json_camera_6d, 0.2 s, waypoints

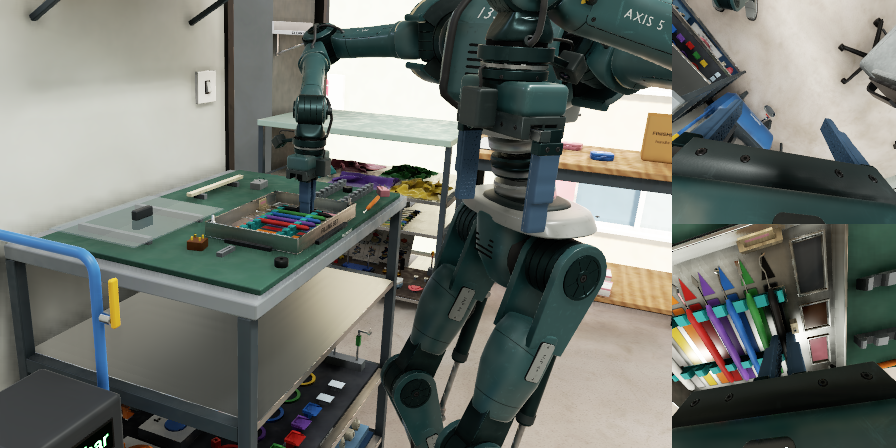R -62 -33 1341, -5 95 30, 41 -26 88, 9. L 162 -22 631, -4 95 30, 34 30 -89, 110. Base. Camera 1251, 4 -95 -30
{"right": {"position": [-0.062, -0.033, 1.341], "rotation": [-0.911, -0.169, 0.376, 0.408, -0.257, 0.876], "gripper": 0.009}, "left": {"position": [0.162, -0.022, 0.631], "rotation": [0.940, -0.064, 0.336, 0.340, 0.297, -0.893], "gripper": 0.110}, "base": [0.000, 0.000, 0.000]}

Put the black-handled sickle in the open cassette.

{"right": {"position": [-0.062, -0.034, 1.340], "rotation": [-0.913, -0.165, 0.374, 0.406, -0.258, 0.877], "gripper": 0.000}, "left": {"position": [0.162, -0.022, 0.631], "rotation": [0.940, -0.063, 0.336, 0.339, 0.297, -0.893], "gripper": 0.110}, "base": [0.000, 0.000, 0.000]}
